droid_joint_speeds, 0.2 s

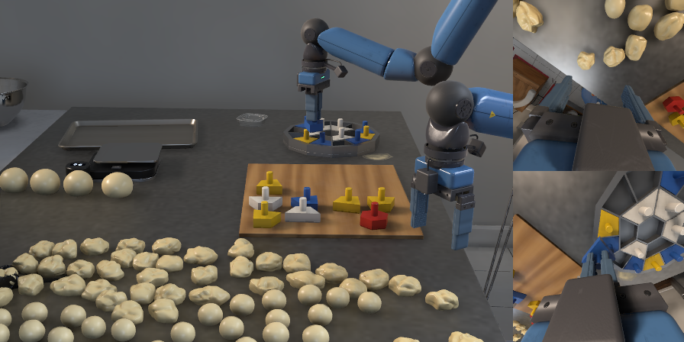R joints 55 19 88 0 -108 5, 353 -596 112, 0 1 -100, -86 -51 -1, 14. L joints -4 27 79 0 -105 4, 591 178 122, 0 0 -100, 0 -100 0, 94. Torso joints 721. Base. Camera 1429 1077 644, -45 -83 -33, -88 47 0

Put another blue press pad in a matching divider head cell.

[0.29, 0.51, -0.79, -0.01, 0.29, -0.24, 0.93, 0.00, 0.00, 0.00, 0.00, 0.00, 0.00, 0.00, 0.000, 0.000, 0.000, 0.00]
